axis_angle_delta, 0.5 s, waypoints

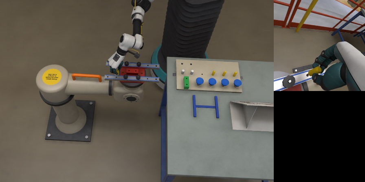R 409 -710 968, 0 1 -100, 47 -88 -1, 7, tips 15 34 124, 24 57 126, 6 53 125, -10 43 56, -22 42 51. Base. Camera 1363 -916 2524, -45 16 -88, 30 95 2

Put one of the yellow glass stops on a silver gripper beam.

position: -0.2 -1.1 -2.0; rotation: -0.20 0.07 -0.98 3.1; gripper: 0.0; thumb: 0.1 0.9 -0.2; index: -0.2 -0.8 -0.3; middle: 0.0 -0.3 -0.1; ring: 0.0 0.0 0.0; little: 0.1 -0.1 0.0
base: 0.0 0.0 0.0
